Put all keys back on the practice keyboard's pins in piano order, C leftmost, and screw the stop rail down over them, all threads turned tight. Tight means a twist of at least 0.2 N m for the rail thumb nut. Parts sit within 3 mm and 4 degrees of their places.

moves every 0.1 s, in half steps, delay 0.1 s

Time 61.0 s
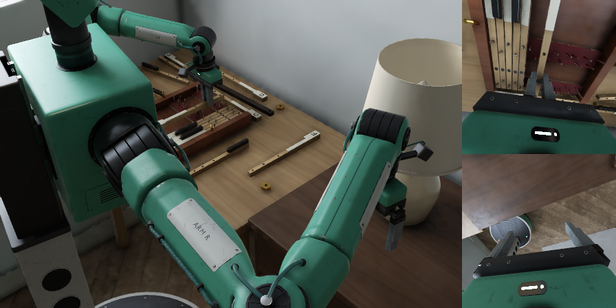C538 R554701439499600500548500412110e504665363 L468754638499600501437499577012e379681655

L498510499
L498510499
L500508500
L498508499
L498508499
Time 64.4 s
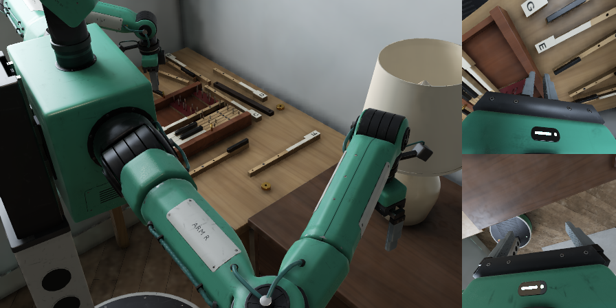C538 R554701439499600500548500412110e504665363 L421746658500600500499500600019e336658641

L369500553502554501500
L366500553502554501500
L369498553502554501500e458464450
Re500500500 L369498553502556501500e463474454
L377504550500552500500e472490467
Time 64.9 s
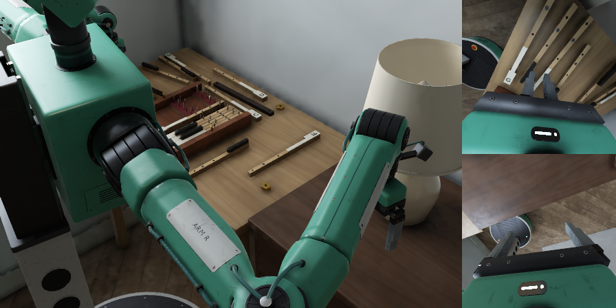C538 R554701439499600500548500412110e504666363 L382746674500600501552499585019e318645624

L396522542499542502500
L422540529502532501500
L459540516502520501500
L485530506
L496516499
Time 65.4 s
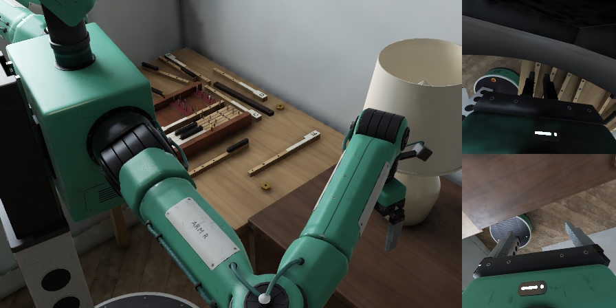C538 R554701439499600499548500412110e504665363 L362754683500600500575500566019e317645623

hold
L500498497
hold
hold
hold
hold
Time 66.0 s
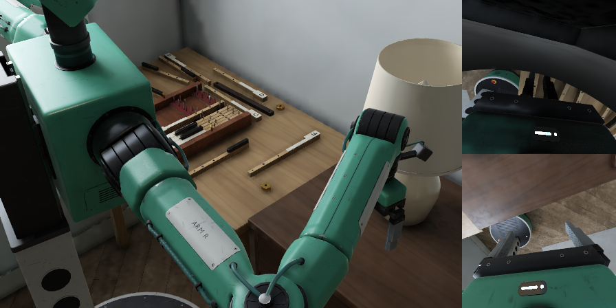C538 R554701439499600499548500412110e504664363 L362755683500600500575500566019e317645623

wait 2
L497508497500500500504
L495520496
L497530495
L498534496
L497532497
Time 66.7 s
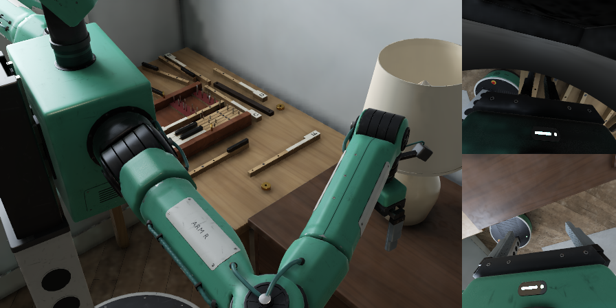C538 R554701439499600499548500412110e504664363 L361760682500600500575500566023e319647626

L498526499
L498516499e503510505
L498506499500500500500e502512504
L500500497
L500500497
